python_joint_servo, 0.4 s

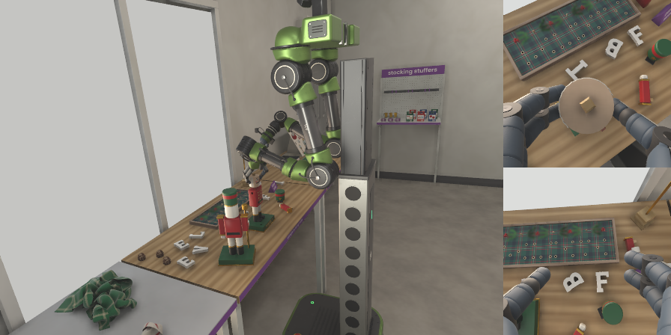R joints 9 -16 135 45 -90 80, 457 -187 1144, 58 0 -81, 0 -100 0, 82, tips 0 -50 145, 12 49 146, -12 49 146. L joints -5 -22 133 51 -105 62, 350 73 1097, 40 -32 -86, -63 -78 0, 44, tips 0 31 145, 12 -30 146, -12 -31 147. Torso joints 821. Base. Camera -322 1340 1597, 45 -84 -30, -89 -45 -9
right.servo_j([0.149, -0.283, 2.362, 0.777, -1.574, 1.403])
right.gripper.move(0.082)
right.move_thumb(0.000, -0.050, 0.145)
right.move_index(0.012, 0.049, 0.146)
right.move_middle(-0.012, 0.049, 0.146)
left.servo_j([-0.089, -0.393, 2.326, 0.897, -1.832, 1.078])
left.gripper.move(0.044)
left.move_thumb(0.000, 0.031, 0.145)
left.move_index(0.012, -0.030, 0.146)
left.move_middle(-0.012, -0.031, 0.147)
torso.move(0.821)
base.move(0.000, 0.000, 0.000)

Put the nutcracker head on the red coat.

right.move_thumb(0.000, -0.051, 0.145)
left.servo_j([-0.088, -0.402, 2.296, 0.889, -1.808, 1.044])
left.gripper.move(0.029)
left.move_thumb(0.000, 0.019, 0.143)
left.move_index(0.012, -0.021, 0.145)
left.move_middle(-0.012, -0.020, 0.145)
